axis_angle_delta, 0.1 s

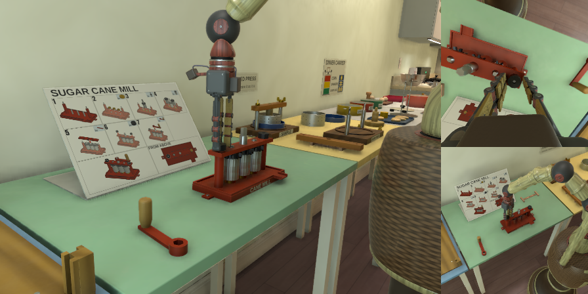R 500 334 147, 0 0 -100, -42 91 0, 41. Base. Camera -101 991 355, 65 -72 -25, -73 -68 3

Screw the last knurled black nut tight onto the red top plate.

position: 0.0 0.0 0.0; gripper: 2.4
base: 0.0 0.0 0.0
